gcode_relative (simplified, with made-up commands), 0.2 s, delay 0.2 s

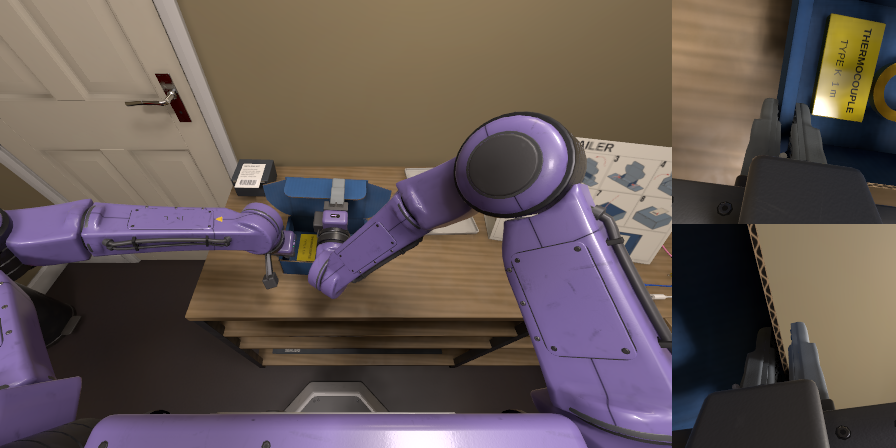R 553 -6 215, 99 -7 16, -16 1 99, 12. L 471 137 62, 34 -3 -94, -7 -100 0, 11. Base. Head 0 52. Camera 125 0 622, 62 0 -79, 0 -100 0

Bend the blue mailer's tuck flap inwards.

T1 G91 G1 X-1.2 Y-0.2 Z3.8 A0.7 B8.4 C-0.3 S45.1
T2 G91 G1 X-0.5 Y-0.4 Z-1.2 A0.0 B0.0 C0.0 S0.0
